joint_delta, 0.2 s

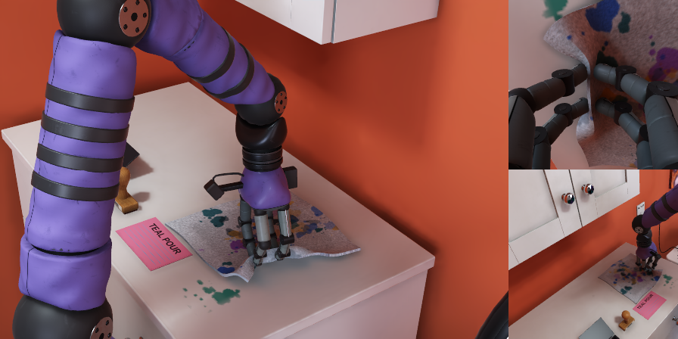R joints -31 13 -14 120 -6 51 -56, 418 86 33, -3 -15 -99, 23 96 -15, 3, tips 18 -11 145, 18 8 144, -18 9 145, -18 -10 145. Torso joints 530. Camera -149 -685 763, 49 70 -52, 83 -56 2

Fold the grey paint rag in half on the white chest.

R442534505451427581583497t500505498i500492497m500492497r500509496
